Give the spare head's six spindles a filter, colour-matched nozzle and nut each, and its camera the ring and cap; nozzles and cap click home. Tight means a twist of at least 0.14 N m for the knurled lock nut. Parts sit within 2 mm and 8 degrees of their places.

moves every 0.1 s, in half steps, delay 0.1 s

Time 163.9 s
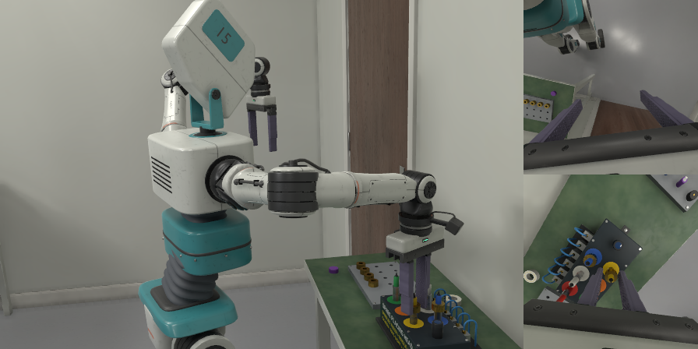C514 R573640503500600500424500435035e509561465 L498582683500600500455500589128e426525704

R500500500500390500500
R500500500500390500500
R500500500500390500500
R500500500502390500500
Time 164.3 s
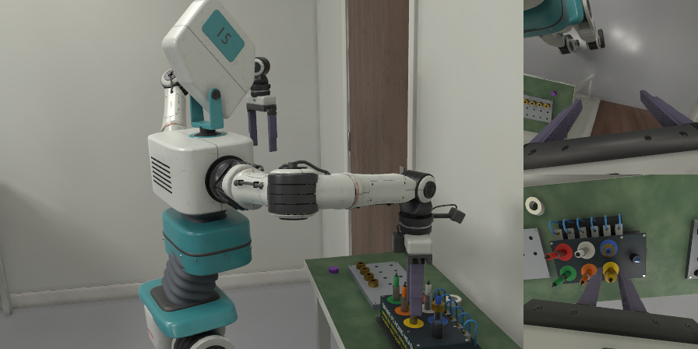C514 R573640503500600499496499400035e509562465 L498582683500600500455500589128e426525704

R500500500502390500500e498508498
R500500498500390500500
R500500500500390500500
R500500500500390500500
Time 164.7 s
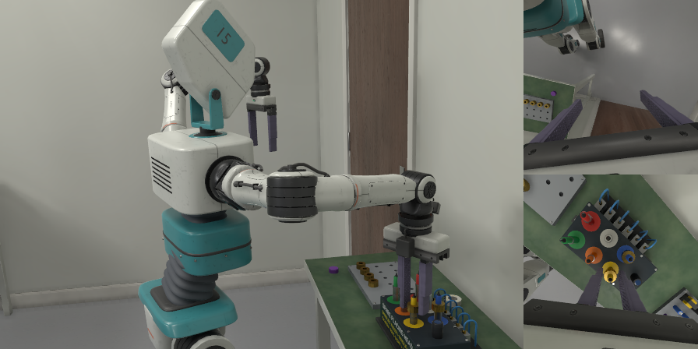C514 R573640502500600500571500429035e509563465 L498582683500600500455500589128e426525704

R500500500500390500500
R500500500500390500500
R500500500500390500500
R500500500500390500500
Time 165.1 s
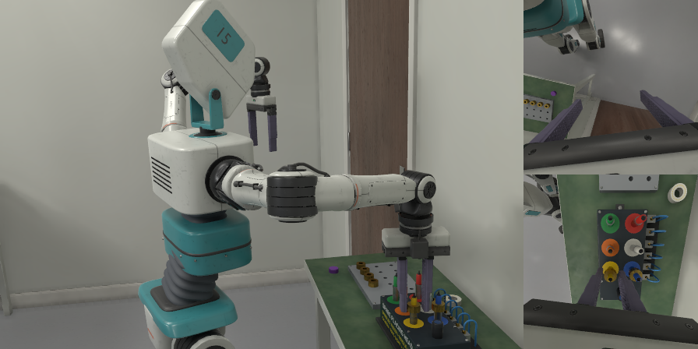C514 R573640503500600500600500504035e509563465 L498582683500600500455500589128e426525704

R500500500500390500500
R500500500500390500500
R500500500500390500500e500510498
R500500500500390500500
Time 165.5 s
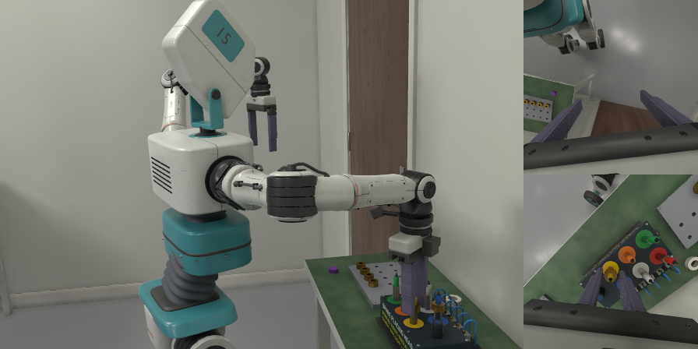C514 R573640503500600500565500576035e509563465 L498582683500600500455500589128e426525704

R500500500500390500500
R500502500500390500500
R500500500500392500500
R500500500498426500500
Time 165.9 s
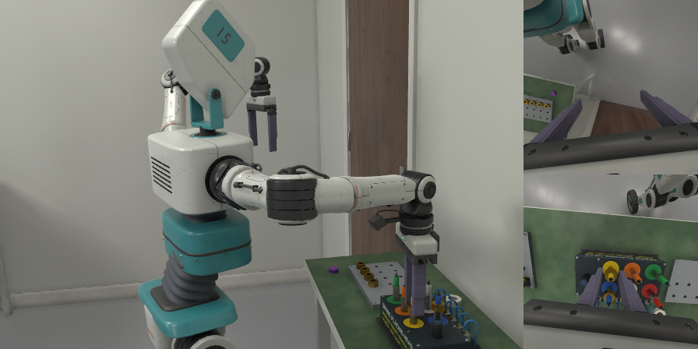C514 R573640503500600500488500599035e509564464 L498582683500600500455500589128e426525704

R500500500498470500500
hold
R500500500500500500482
hold
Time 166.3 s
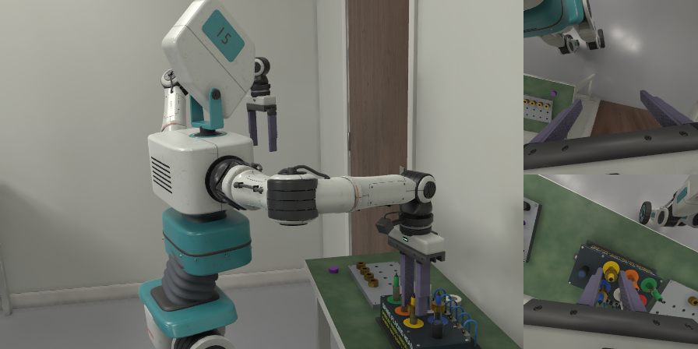C514 R573640502500600500465500594035e509564465 L498582683500600500455500589128e426525704

hold
hold
hold
hold
R500500498500546500500
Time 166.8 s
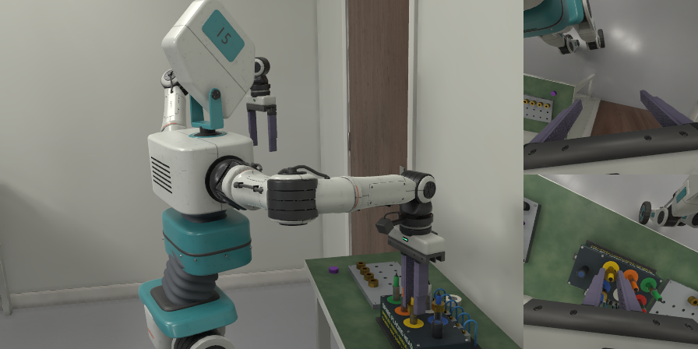C514 R573640503500600500465500594026e509564465 L498582683500600500455500589128e426525704

R500500498500592500500
R500500498500610500500
R500500500500610500500
R500500500500610500500e502506500
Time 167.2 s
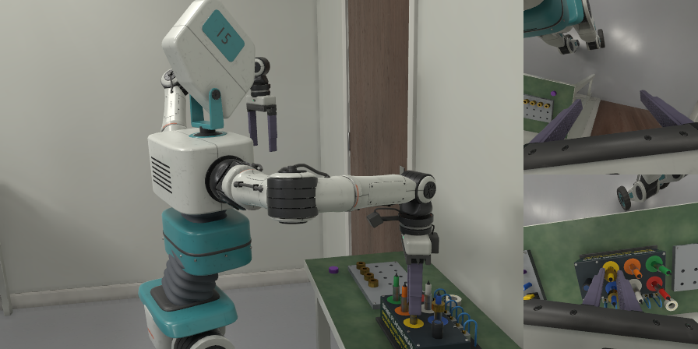C514 R573640503500600500529500596026e509563465 L498582683500600500455500589128e426525704

R500500500500610500500
R500500500500610500500
R500500500500610500500
R502500500500610500500
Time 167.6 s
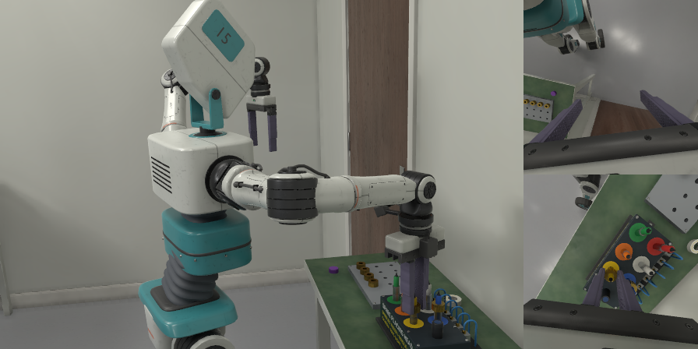C514 R573640502500600500590500544026e509563465 L498582683500600500455500589128e426525704

R502500500500610500500
R502500500500612500500
R502500500500612500500
R502500500500610500500e502504500
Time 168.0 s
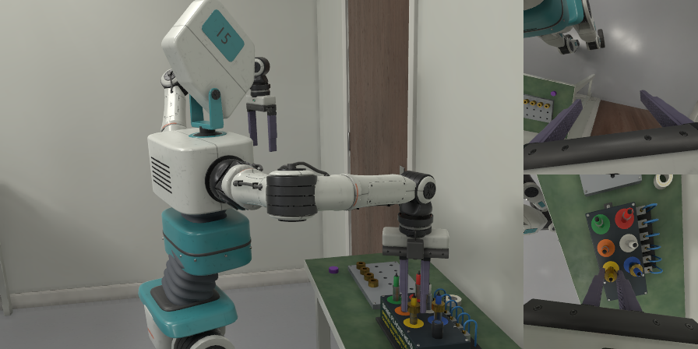C514 R573640502500600500593500463025e509562465 L498582683500600500455500589128e426525704

R502500500500610500500
R504500500500610500500
R504500500500610500500
R504500500500610500500
